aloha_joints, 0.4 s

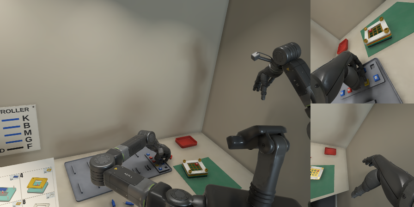R joints 148 8 -78 42 -94 106 -145, 545 -85 1293, 0 0 -100, 100 -1 0, 96, tips 15 -12 123, 21 106 124, 4 106 125, -13 107 122, -28 104 102. L joints 90 66 -80 94 102 -53 -26, 559 297 815, 4 -5 -100, -67 74 -6, 0, tips 17 -38 105, 19 -53 107, 7 -44 65, -10 -41 58, -22 -41 52. Torso joints 163. Base. Camera -459 280 1599, 92 8 -39, 14 -99 10
[1.566, 1.156, -1.390, 1.645, 1.777, -0.916, -0.453, 0.00, 0.017, -0.038, 0.105, 0.019, -0.053, 0.107, 0.007, -0.044, 0.065, -0.010, -0.041, 0.058, -0.022, -0.041, 0.052, 2.577, 0.143, -1.355, 0.739, -1.641, 1.851, -2.533, 1.00, 0.015, -0.012, 0.123, 0.021, 0.106, 0.124, 0.004, 0.106, 0.125, -0.013, 0.107, 0.122, -0.028, 0.104, 0.102, 0.163, 0.000, 0.000, 0.000]

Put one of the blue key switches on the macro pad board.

[1.572, 1.154, -1.386, 1.643, 1.779, -0.925, -0.451, 0.00, 0.018, -0.039, 0.104, 0.019, -0.052, 0.106, 0.007, -0.044, 0.065, -0.010, -0.042, 0.057, -0.021, -0.040, 0.053, 2.577, 0.143, -1.355, 0.740, -1.641, 1.852, -2.533, 1.00, 0.015, -0.012, 0.123, 0.021, 0.106, 0.124, 0.004, 0.106, 0.125, -0.013, 0.107, 0.122, -0.028, 0.104, 0.102, 0.163, 0.000, 0.000, 0.000]
